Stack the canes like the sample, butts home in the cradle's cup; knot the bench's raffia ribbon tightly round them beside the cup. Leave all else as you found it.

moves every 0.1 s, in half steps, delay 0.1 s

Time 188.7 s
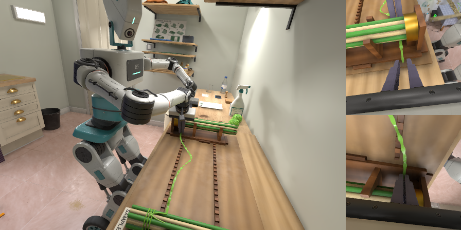C522 R524612451509591541402500521003e481545358 L530611476485575435402500522020e503532579

L496514488
L500504496
hold
L500500500500500500480
L500500500
hold
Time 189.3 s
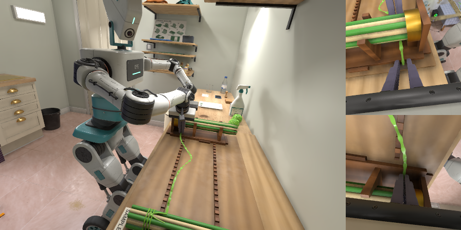C522 R524612451509591541402500521003e481545358 L529614473485575435402500522020e506534577

hold
hold
hold
R500500500500500500517
hold
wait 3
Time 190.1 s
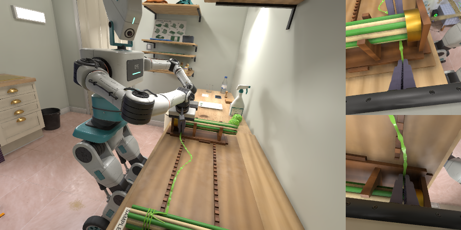C522 R524612451509591541402500521015e481545358 L529614473485575435402500522002e506534577

hold
R498488496
R495460482
R495432472 L502492510
R495414474 L505470532
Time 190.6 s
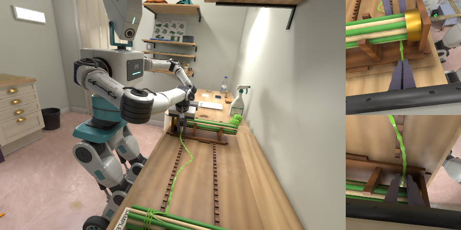C522 R523608450509591541402500521020e480544357 L529614473485575435402500522002e506534577

R498410488 L507446546498500500500
R502412516 L507428542
R509420542498500502500e531450535 L507416530496500500500e467472529
R514436562496500502500 L505410518496500502500
R516450578496500500500 L502410510496502502500
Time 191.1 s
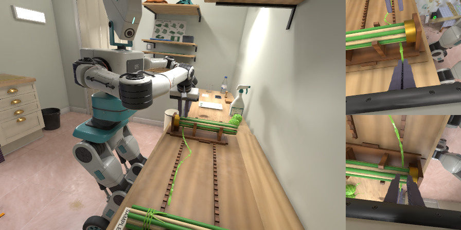C522 R524584451509591541402500521020e482532358 L531599483486573433402501521002e497529586

R519462585496500500500 L502416508496502502500
R521474583496500502500 L500434506496500502500
R518492577496500500500 L500466504
R514504560 L500492500498500500500
R507506530
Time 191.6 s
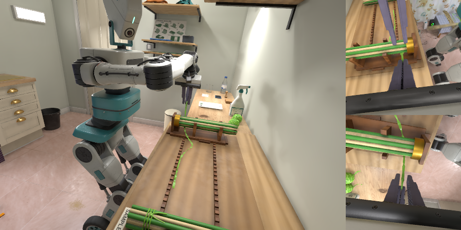C522 R529575473507593537402500521020e494524380 L531580485485571432402500522002e493525588

hold
hold
hold
R502518508
R504534514
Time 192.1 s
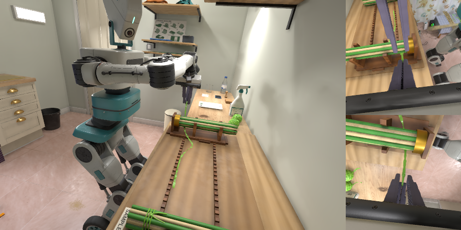C522 R529576476508593537402500521020e495524383 L531580485485571431402500521002e493525588

R502526510
hold
hold
R500500498500502500480
hold
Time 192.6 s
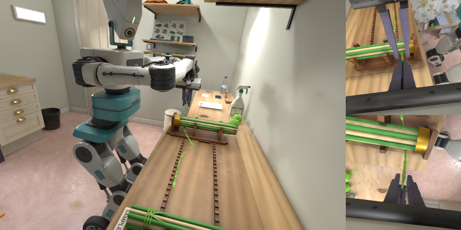C522 R530580478508593537402500521020e496526384 L531580485485571431402500521002e493525588

hold
hold
hold
hold
hold
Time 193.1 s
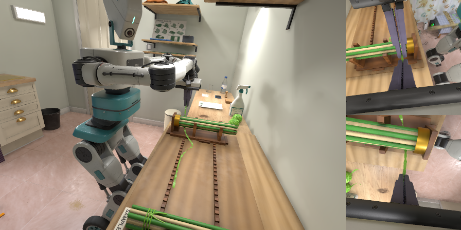C522 R530580478508593537402500522003e496526384 L531580485485571431402500521002e493525588

hold
L500500500500500500514
hold
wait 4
R498492494498510504500
R495476480496526512500
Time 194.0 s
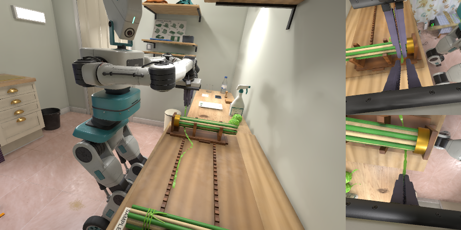C522 R530580478508593536403500523003e496526384 L531580485485571431402500521016e493525588

R493464468494540516500
R491462464493548518500
R487466464493548518500
R487470462492548516500
R485474460494550516500
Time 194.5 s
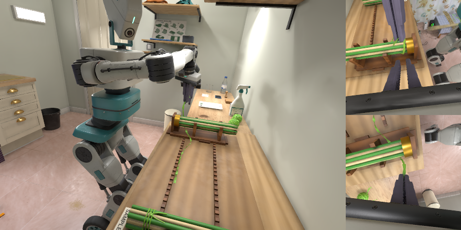C522 R527571469507596528421488560003e494519382 L531580485485571431402500521016e493525588

R483480462496552516500
R481484463496552514500
R479488461496550514500
R481490461498550514500
R479492461498552512500e477478473
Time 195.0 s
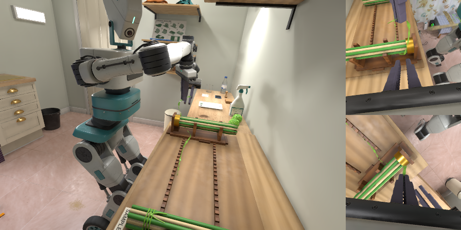C522 R522566458506598521461482590003e490512376 L531580485485571431402500521016e493525588

R479492461498552512500
R477492461500550514500
R475494457502550514500
R473496455504552514500
R469496455506552514500
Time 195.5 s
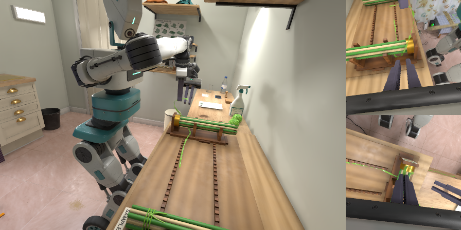C522 R516564447504598520511480597003e483509367 L531580485485571431402500521016e493526588

R467498455508550512500
R467502453510550512500 L500496484494500502500
R465504453510550512500 L499488456482500505500e514500490
R465504453512548514500 L498484436472500507500
R465504451514548514500 L496482430468500507500
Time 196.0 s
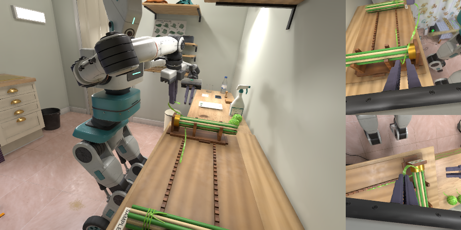C522 R508564435505596526554475581003e470510351 L531578480484566427402500521016e494526587

R466506449514548514500 L494482424468500507500
R466506449514548514500 L493484416468500507500
R468510447516548516500 L489494410470498507500
R470512445519546517500 L483506408476498505500
R478510447521544517500 L477516409486500502500e539526455
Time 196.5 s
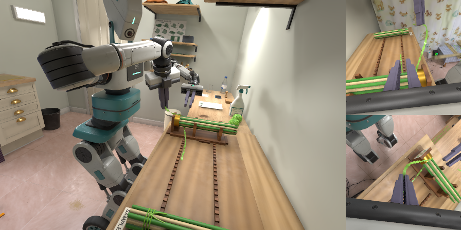C522 R497566419508592540589476538003e448518336 L529575455480539410402499521016e503534580

R494504450519544517500 L473526411494500500500e542520443
R521492459515544520500 L471534415e540520439
R555478470511544522500 L471538417e538518435
R581470482507540520500 L474536419e534518435
R596470491505532518500e573470522 L476534423e530514431
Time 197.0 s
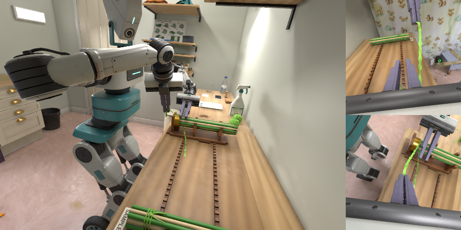C522 R504564408510587549599491494003e435523332 L522583431479535408402500522016e514540564

R602484497502524512500e579472528 L480524445
R606504501500514506500e579482532 L491510476
R602524507500508502500
R598540511
R587558515
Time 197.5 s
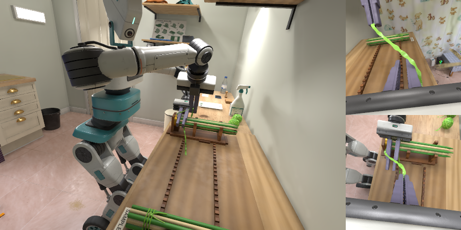C522 R532564408510587549598502478003e457518340 L518587421480535408402500521016e519543554

R573576520 L500500500
R553588524
R535596529
R509600530
R479598531
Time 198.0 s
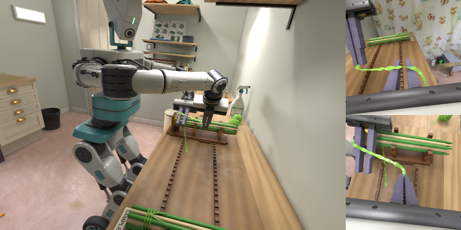C522 R547587415510587549598501478003e472525349 L518587421480535408402500521016e519542554

R453588527
R433576524
R417556519
R402536513502498500500e447500464
R396518513506498500500
